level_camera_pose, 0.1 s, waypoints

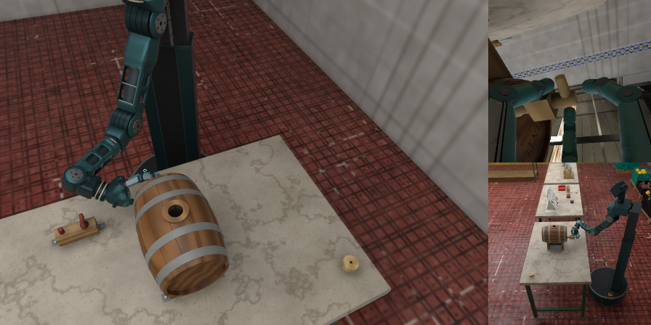R -224 881 647, 94 -3 35, -26 -71 66, 44, tips 0 -32 151, 25 14 151, -27 15 151. Base. Camera 1015, 4 76 64, 100 -6 0
R444720412594497535474429566044t500500500i500500500m500500500 B500500500

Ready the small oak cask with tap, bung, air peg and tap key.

R441720411594497535474429566061t500490501i510505502m492505501
